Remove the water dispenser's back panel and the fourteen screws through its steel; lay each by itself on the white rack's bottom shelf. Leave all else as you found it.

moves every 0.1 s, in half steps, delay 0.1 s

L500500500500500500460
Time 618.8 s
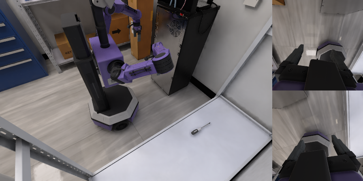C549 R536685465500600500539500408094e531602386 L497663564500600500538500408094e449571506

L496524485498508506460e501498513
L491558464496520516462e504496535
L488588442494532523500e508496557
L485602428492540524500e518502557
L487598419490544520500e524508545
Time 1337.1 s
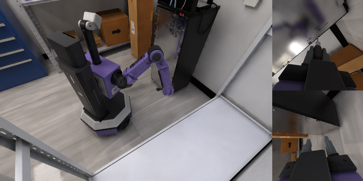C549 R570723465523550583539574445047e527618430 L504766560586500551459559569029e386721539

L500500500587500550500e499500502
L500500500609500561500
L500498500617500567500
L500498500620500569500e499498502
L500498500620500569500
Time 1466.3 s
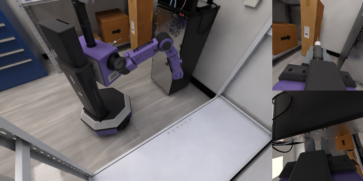C549 R584664497515481597487597521023e538600434 L429687586560500580580505440029e324644541

R509488566
R508490557
R506492539
R504496525
R502496514
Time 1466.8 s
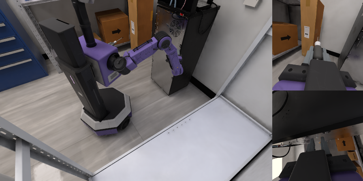C549 R585662507514481597488597521023e537601440 L429687586560500580580505440029e324644541

hold
hold
hold
R500500500500500500477
hold
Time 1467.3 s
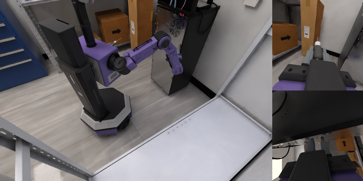C549 R585662509514481597488597521023e536601441 L429687586560500580580505440029e324644541

hold
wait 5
R498500499
R497500498
R494500495
hold
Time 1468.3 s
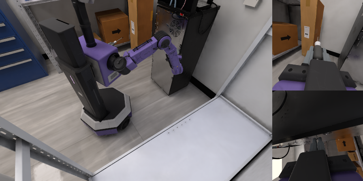C549 R585662509515481597488597521007e536601440 L429687586560500580580505440029e324644541

hold
hold
hold
R487500493
R473502483
R458510462497500500500
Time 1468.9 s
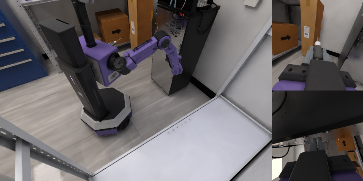C549 R584662508515481597487597521007e536600440 L429687586560500580580505440029e324644541

R450524442490498500500
R464550420480498500500
R483576404467496501500
R503596394462496502500
R512606388456494503500
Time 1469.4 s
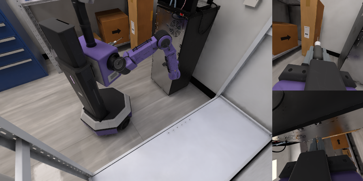C549 R577670494514492599487599509007e536597435 L429687586560500580580505440029e324644541

R513608386454494502500
R514608385454496502500
R514608385454496502500
R515608383454496502500
R514606382454496502500
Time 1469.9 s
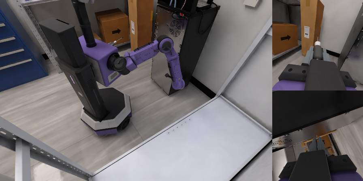C549 R580692472510522597486597479007e539604434 L429687586560500580580505440029e323644541

R512606381454496502500
R510604379453496501500
R509604378453496501500
R508602375452496502500
R505600373452496502500
